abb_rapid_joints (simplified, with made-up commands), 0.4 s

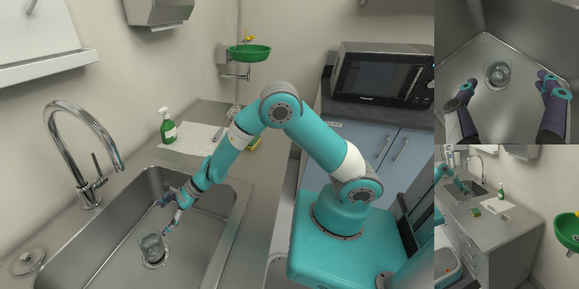R joints -12 41 111 119 33 -70, 557 190 878, 58 50 -64, 66 -75 1, 93, tips 0 -54 122, 10 54 123, -10 53 123. Torso joints 524. Camera 235 493 1429, 33 -76 -57, -92 -38 -2
MoveAbsJ [-11.8,40.9,110.9,119.5,32.6,-69.7], v10, fine, tool0;
g_MoveTo 93.4;
Set_thumb [0.0,-54.3,122.0];
Set_index [9.7,53.6,123.2];
Set_middle [-9.7,53.3,123.3];
Set_torso [524.2];

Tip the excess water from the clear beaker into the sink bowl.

MoveAbsJ [-13.9,43.7,110.3,120.8,32.0,-70.8], v80, fine, tool0;
g_MoveTo 93.6;
Set_thumb [0.0,-54.6,122.0];
Set_index [9.7,53.4,122.6];
Set_middle [-9.7,53.7,123.3];
